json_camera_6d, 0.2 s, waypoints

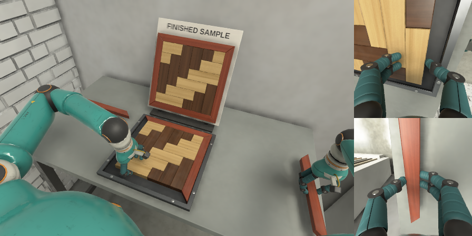R 455 239 698, -2 75 66, -96 -20 19, 24, tips 0 -21 145, 12 20 146, -12 20 146. L -158 170 771, 6 58 81, -37 77 -52, 49, tips 0 34 145, 12 -32 146, -12 -32 147. Base. Camera 680, 3 -75 -66
{"right": {"position": [0.455, 0.239, 0.698], "rotation": [-0.277, 0.634, -0.722, -0.961, -0.200, 0.193], "gripper": 0.024, "thumb": [0.000, -0.021, 0.145], "index": [0.012, 0.020, 0.146], "middle": [-0.012, 0.020, 0.146]}, "left": {"position": [-0.158, 0.170, 0.771], "rotation": [0.929, 0.265, -0.258, -0.365, 0.770, -0.522], "gripper": 0.049, "thumb": [0.000, 0.034, 0.145], "index": [0.012, -0.032, 0.146], "middle": [-0.012, -0.032, 0.147]}, "base": [0.000, 0.000, 0.000]}

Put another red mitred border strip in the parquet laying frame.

{"right": {"position": [0.435, 0.231, 0.687], "rotation": [-0.270, 0.633, -0.726, -0.962, -0.199, 0.185], "gripper": 0.009, "thumb": [0.000, -0.005, 0.138], "index": [0.012, 0.007, 0.142], "middle": [-0.012, 0.007, 0.142]}, "left": {"position": [-0.161, 0.158, 0.761], "rotation": [0.929, 0.265, -0.258, -0.365, 0.766, -0.529], "gripper": 0.047, "thumb": [0.000, 0.032, 0.145], "index": [0.012, -0.032, 0.146], "middle": [-0.012, -0.033, 0.147]}, "base": [0.000, 0.000, -0.001]}
